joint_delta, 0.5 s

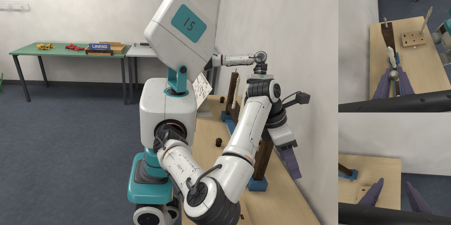R joints 140 72 -95 123 -78 101 56, 401 -320 517, 50 -4 -87, -8 -100 0, 65. L joints 111 50 -100 69 -51 90 -69, 534 258 418, -1 -51 -86, -100 1 1, 22. Torso joints 388. Base. Camera 37 -810 958, 1 87 -49, 100 1 3

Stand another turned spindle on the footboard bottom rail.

L483492499482492489483479 B500500500
